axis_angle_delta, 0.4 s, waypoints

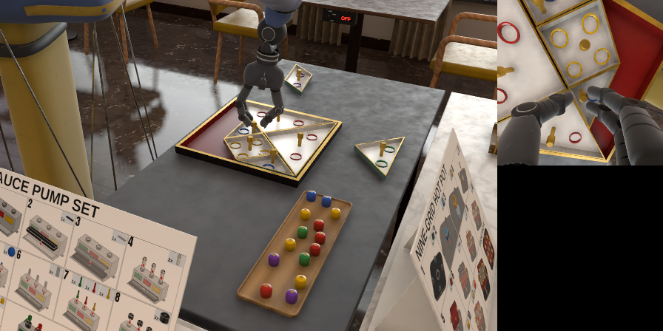R 564 -177 63, -12 1 -99, -99 11 12, 22, tips 0 -23 177, 15 21 178, -15 21 178. Base. Camera 590 -1496 737, -3 85 -53, 100 5 2

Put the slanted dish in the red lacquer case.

position: 1.9 6.2 3.5; rotation: 0.07 -0.43 0.90 2.1; gripper: 2.4; thumb: 0.0 -0.1 0.0; index: 0.0 0.1 0.0; middle: 0.0 0.1 0.0
base: 0.0 0.0 0.0
